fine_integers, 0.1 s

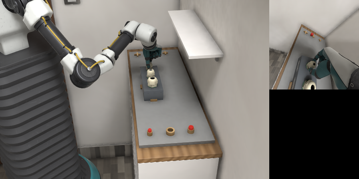R 459 -360 101, 1 0 -100, 85 53 0, 12, tips 15 28 124, 16 66 125, 6 43 70, -9 40 63, -21 39 56. Base. Camera -474 -1275 796, 57 62 -54, 72 -69 -3
45942,-35966,10081,15221,27401,0,1192,1517,2759,12397,1561,6566,12508,615,4337,7041,-942,3997,6279,-2102,3948,5628,0,0,0

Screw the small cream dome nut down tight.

45958,-35987,10141,16173,26861,6,0,1524,3260,12306,1592,5955,12321,613,4328,6819,-943,3998,6051,-2016,3949,5510,-2,-5,-1
